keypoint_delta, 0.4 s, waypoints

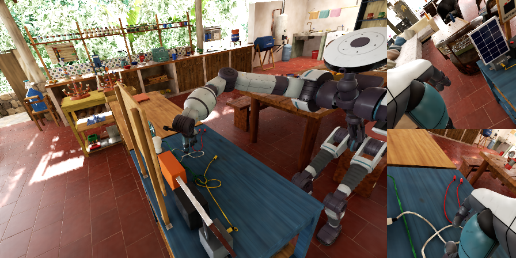R -89 604 857, -10 100 0, 35 3 94, 19, tips 25 31 134, 26 85 135, 9 55 93. L 418 295 275, 0 100 0, 88 0 48, 119, tips 21 14 152, 30 -130 154, 6 -130 154. Base. Camera 676, -5 48 87, 99 11 0

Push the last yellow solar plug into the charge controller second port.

R568506460485499534522498506t500500500i500500500m500499500 L500500500501500500501499500 B500500500
